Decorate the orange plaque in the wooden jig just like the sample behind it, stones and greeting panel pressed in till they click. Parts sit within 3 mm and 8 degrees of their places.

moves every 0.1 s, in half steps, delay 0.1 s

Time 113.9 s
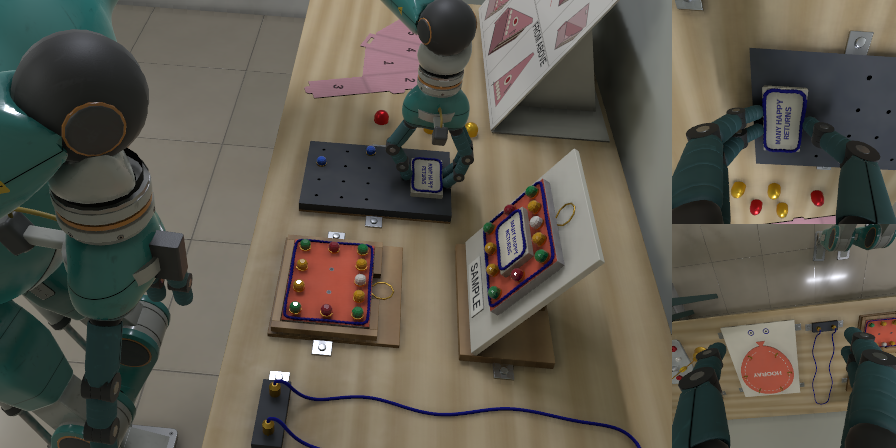C542 R469619340500600501514499599126t500425646i512574647m488574647e404589318 L540676473500600500400500506042t500529645i512470647m488470646e501616536

Li500505499
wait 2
L500498500
L500492500
L500484500
L500478500
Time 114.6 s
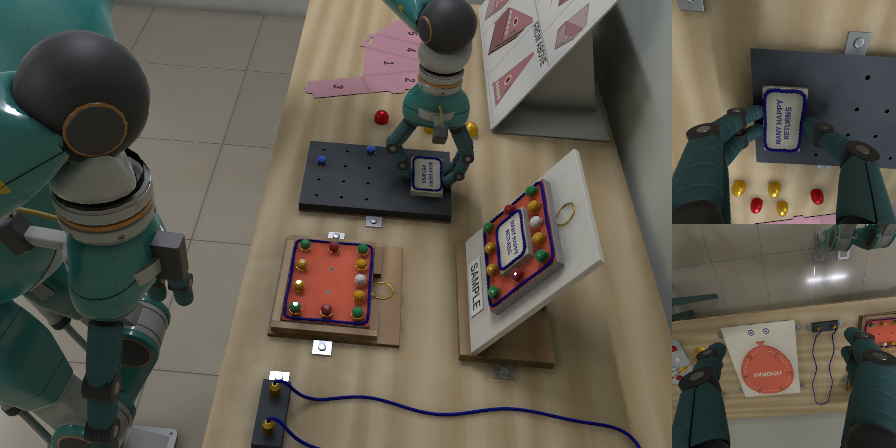C542 R469619340500600501514499599126t500425646i512574647m488574647e404589318 L540675473500600500400500506042t500529645i512470646m488470646e501616536

L500472500
L500468500
L500478500
hold
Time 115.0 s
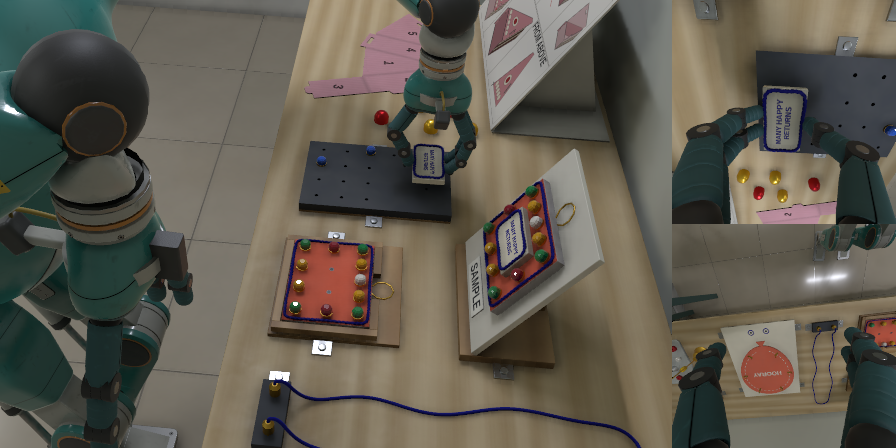C542 R469619340500600501514499599126t500425646i512574647m488574647e404589318 L540669473501600500400501506042t500529645i512470646m488470646e501613536

hold
hold
L488498481
L473498459
L458498435
